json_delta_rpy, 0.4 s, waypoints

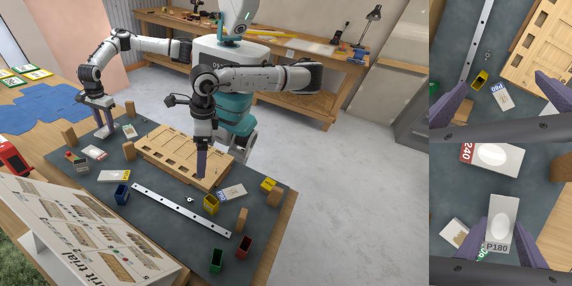R 513 -353 907, 1 -1 -100, 20 -98 1, 49. L 532 178 1046, 0 0 -100, -81 -59 0, 128. Base. Camera 923 427 1512, -67 -35 -65, -52 85 8

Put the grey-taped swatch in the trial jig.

{"right": {"position": {"x": -54.4, "y": 132.0, "z": 34.9}, "rotation": {"roll": 0.3, "pitch": 0.4, "yaw": -5.4}, "grip": 0.30}, "left": {"position": {"x": 0.1, "y": 0.2, "z": -0.6}}, "base": {"forward": -0.1, "left": 0.0, "turn_left": 0.0}}
